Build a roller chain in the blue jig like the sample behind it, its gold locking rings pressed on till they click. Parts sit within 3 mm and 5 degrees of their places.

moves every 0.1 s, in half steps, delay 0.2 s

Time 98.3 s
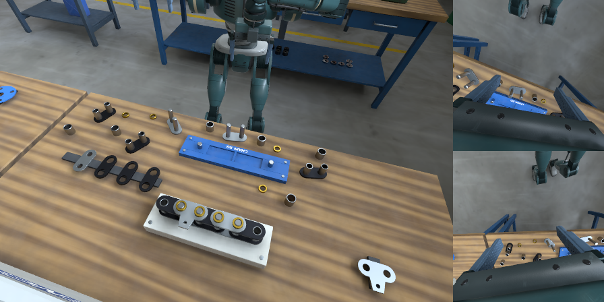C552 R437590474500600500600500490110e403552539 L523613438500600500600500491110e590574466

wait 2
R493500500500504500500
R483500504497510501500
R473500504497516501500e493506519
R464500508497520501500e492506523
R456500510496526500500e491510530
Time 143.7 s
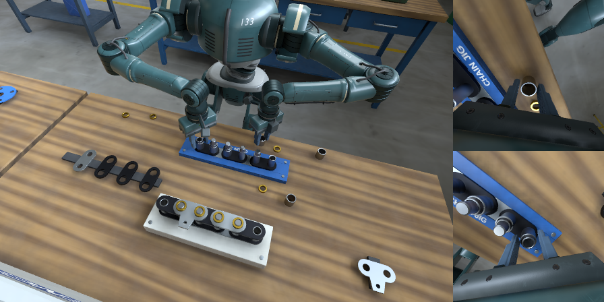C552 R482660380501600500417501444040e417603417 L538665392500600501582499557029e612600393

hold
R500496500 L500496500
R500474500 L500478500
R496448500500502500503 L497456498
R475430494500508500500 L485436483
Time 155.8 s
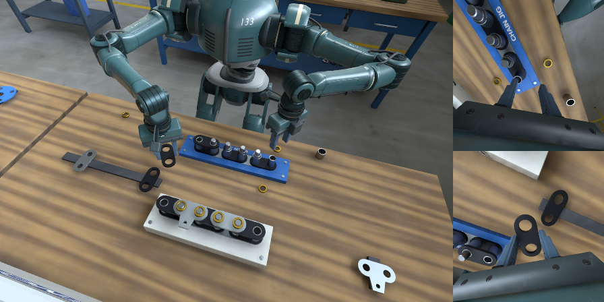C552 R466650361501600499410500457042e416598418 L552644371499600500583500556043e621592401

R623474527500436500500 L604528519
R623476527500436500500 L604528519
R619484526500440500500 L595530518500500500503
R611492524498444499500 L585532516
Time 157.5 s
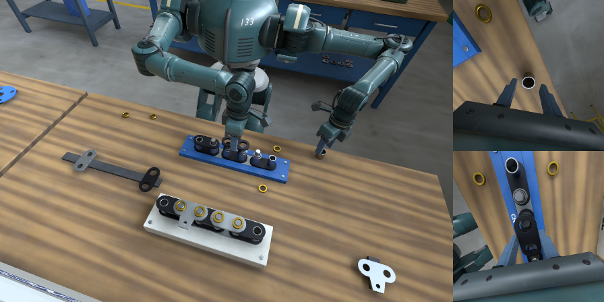C552 R513648371501600499473500404042e447596408 L590659378500600501582499557046e639597434

R500524500 L500518500
R500518500 L500516500
R500514500 L500512500
R500512500500500500510 L500508500500500500473
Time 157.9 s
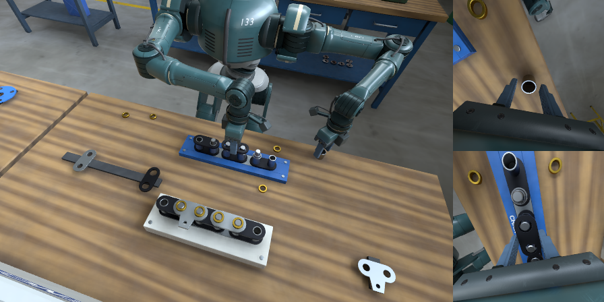C552 R513653371501600499473500404042e447599408 L590664378500600501582499557046e639597434

R500508500
hold
hold
hold
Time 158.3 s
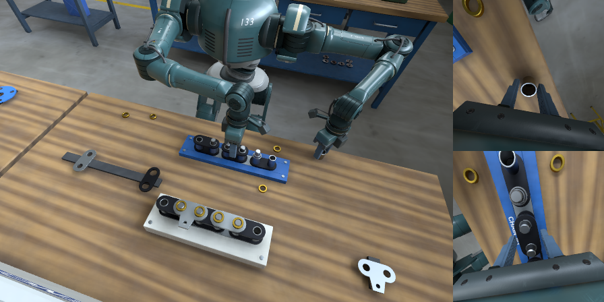C552 R513655371501600500473500404052e447599408 L590665378500600501582499557030e639597433

hold
R500496500 L500496500
R500474500 L496482500
R494452498500504500500 L488464497
R464446489500524500500 L468450491
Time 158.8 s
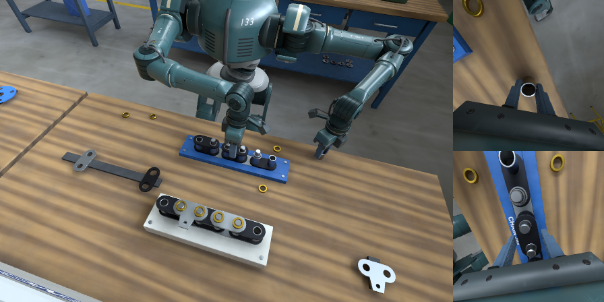C552 R513654371501600500473500404052e447598408 L590665378500600501582499557029e639597433

R431454475500546500503 L447446483
R407478467501560498500 L427452477
R400504464501566498500 L419462474
R398520463500568500500e463506509 L416468472e458486418
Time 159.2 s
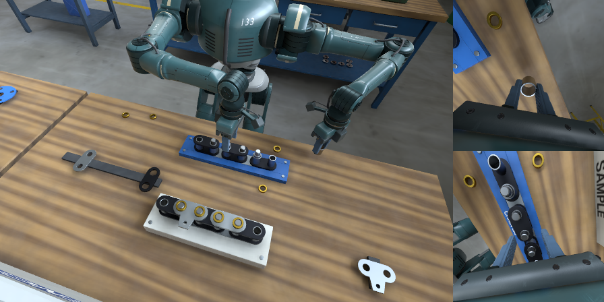C552 R503644367501600499451500413055e438594409 L581654375500600501582499557029e636597424

R395524463502568501500 L411470472
R395524463500568500500 L411472472
R395524463500568500500 L412476474
R398524463500568500503 L416484475
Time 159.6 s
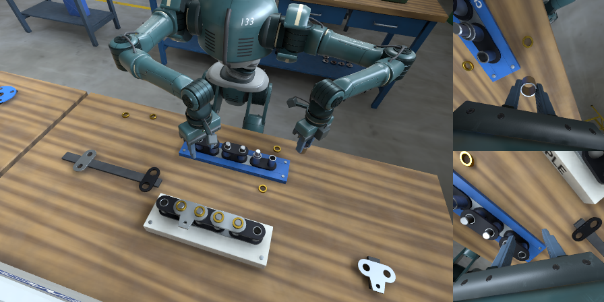C552 R480648359501600500415501448055e425596413 L563647370501600501582499557029e625594406

R398526463500568500500 L422494476
R401530465500566500500 L445510481
R407534467500562500500 L467524488
R431542475500546500500 L486520496
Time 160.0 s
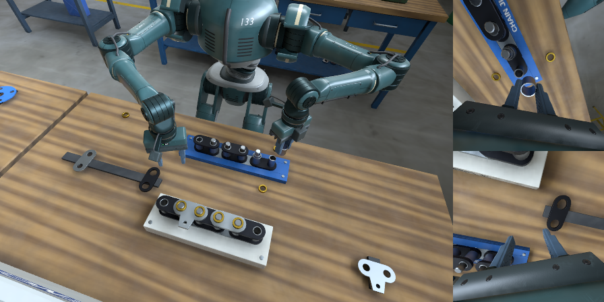C552 R458653351501600500400501496058e418599416 L546645364501600501582499557029e613593394

R456544484499530502500
R477530492499514502500
hold
R501500498500500500500
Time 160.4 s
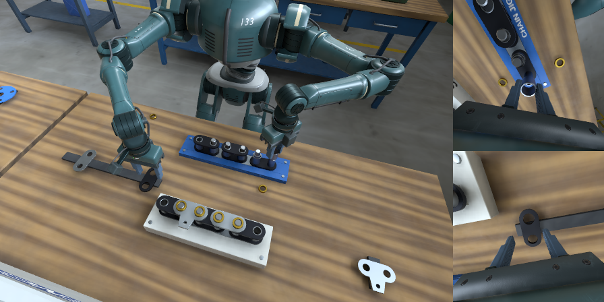C552 R444662347501600499404501527058e417603417 L543648363500600501582499557029e612594393

hold
hold
hold
hold
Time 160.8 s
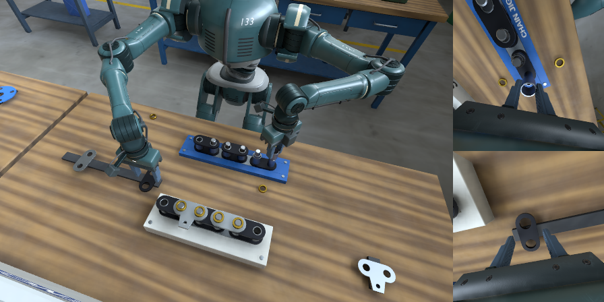C552 R444662346501600499404501528058e417603417 L543648363500600501582499557029e612594393

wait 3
R501508503 L500504500
R501516503 L501508498499500502500
R499518502 L501516498
R500512500 L502524501e503504502
R500508500 L501534503e500506500
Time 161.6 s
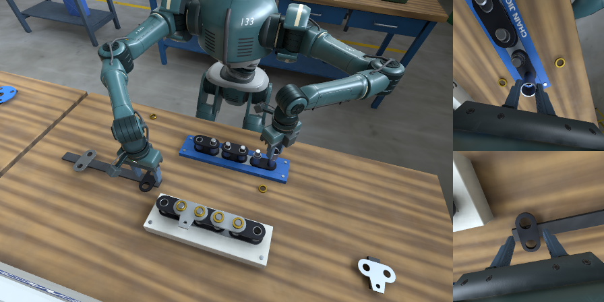C552 R444665347501600499404501528058e417604417 L543649363500600500582500557029e612594393

L500542500e498510499
R500504500 L500536500
R501502498500500500473 L500526500500500500512
hold
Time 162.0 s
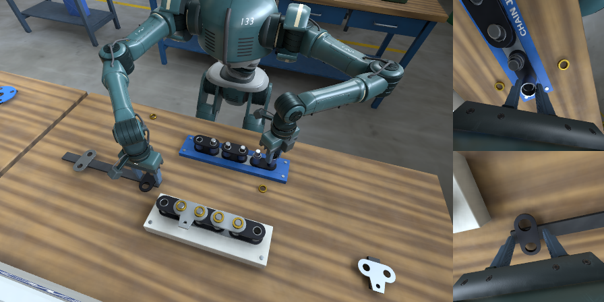C552 R444666347501600499404501528058e417605417 L543657363500600501582500557029e612596393

R500502500 L500504500
hold
hold
hold
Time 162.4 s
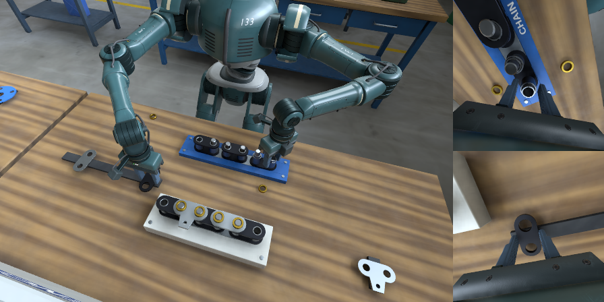C552 R444666347501600499404501528042e418605417 L543659363500600501582500557041e612597393

R502496501 L500496500
R507472507500494500500 L500476500
R520444517500484500500 L502454497500500500506
R545434541499460502500 L509438475500492500500
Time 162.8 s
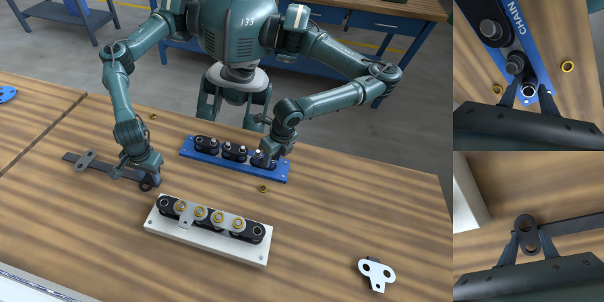C552 R445665347501600500403501526042e417604417 L543657363500600501582500557041e612596393

R571442563499440502500 L520440446500480500515
R584456573500428500500 L531474418500470500500
R586468574500426500500 L538514401500464500511
R587474575502426501500 L541534391500460500500
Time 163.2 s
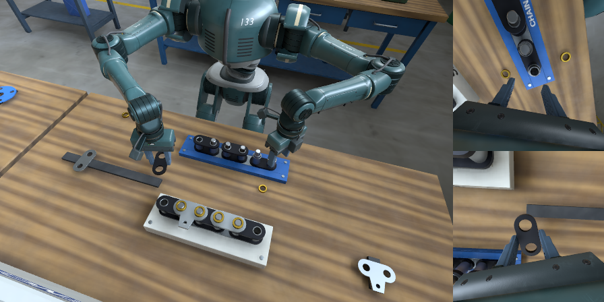C552 R458652359500600499401500487042e413598419 L547647353499600501574500567056e611593392

R589474576502426501500 L544538388500460500512
R589474576501426498500 L544538388498460499500e454510468
R589474576501426498500 L541538388499460497510e441508467
R586478574502428501500 L538534401498464499500
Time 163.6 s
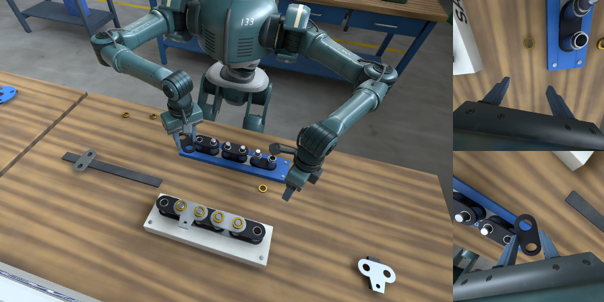C552 R477646375501600499423500436042e415595418 L556654329499600501551499586077e604596387

R583484570502430501500 L533530412498468499500
R570498557500442500500 L524520437498478499500
R550512544500458500500 L514512464498488499500
R525512523501478498500 L505506484497494498500
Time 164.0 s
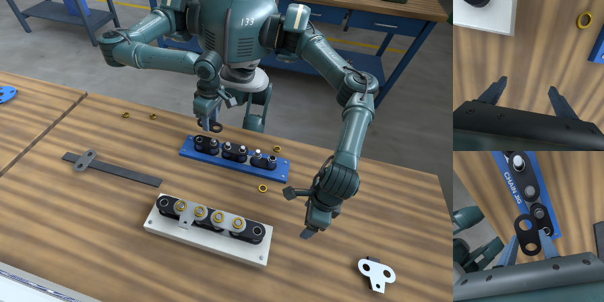C552 R495643390500600499463499407042e423594414 L563660311499600502530498595085e589599380

R509504508501492498500 L502502494498498499503
hold
hold
hold
